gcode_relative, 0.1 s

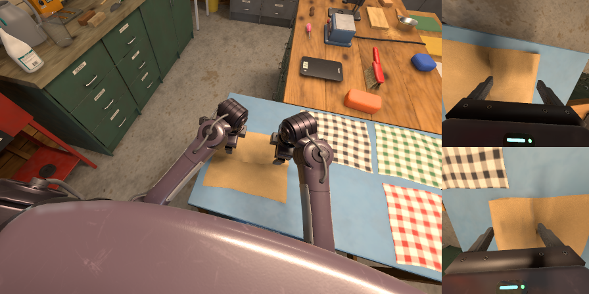R 496 -93 956, 28 2 -96, -96 -5 -28, 95. L 494 78 955, 28 2 -96, 96 5 28, 95. Base. Camera 121 18 1518, 50 14 -86, 27 -96 0

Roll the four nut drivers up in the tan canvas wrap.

T1 G91 G1 X8.3 Y5.8 Z-1.7 A-0.1 B3.1 C0.0 S100.9
T2 G91 G1 X5.9 Y-4.0 Z-1.6 A-0.1 B3.1 C-0.1 S100.8
